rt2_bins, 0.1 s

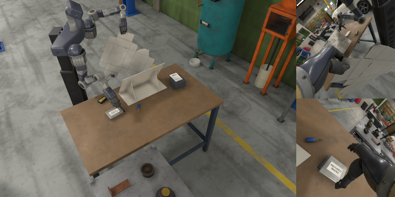R 328 -359 940, 2 0 -100, 69 -72 1, 96, tips 15 -24 116, 21 118 116, 4 118 118, -13 119 114, -28 116 94. L 337 426 1131, -1 -15 -99, 1 99 -15, 0, tips 15 -39 124, 21 -51 126, 5 -50 124, -12 -48 121, -26 -47 108. Base. Camera 670 -1619 2186, -4 72 -69, 100 2 -4

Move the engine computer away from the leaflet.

0 127 127 122 128 130 121 0 128 128 128 128 128 128 128 128 128 128 128 128 128 128 128 128 128 128 128 128 128 255 128 128 128 128 128 128 128 128 128 128 128 128 128 128 128 128 128 128
